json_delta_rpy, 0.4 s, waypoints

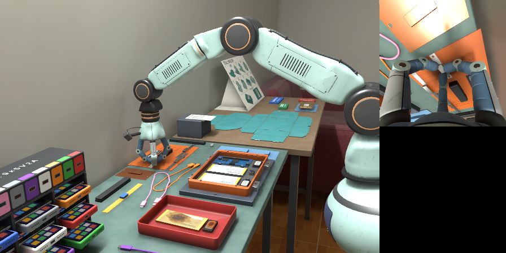R 594 -24 4, -2 0 -100, 50 -86 -1, 14, tips 0 -18 132, 9 5 132, -15 9 132. Base. Camera 43 994 445, 37 -89 -26, -93 -37 -3

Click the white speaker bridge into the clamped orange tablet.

{"arm": {"position": {"x": 0.0, "y": 0.0, "z": 0.5}, "grip": 0.00, "thumb": {"thumb_x": 0.0, "thumb_y": 2.8, "thumb_z": -1.0}, "index": {"index_x": -2.8, "index_y": -1.5, "index_z": -1.7}, "middle": {"middle_x": 5.0, "middle_y": -3.0, "middle_z": -2.9}}, "base": {"forward": 0.3, "left": 0.0, "turn_left": 0.0}}
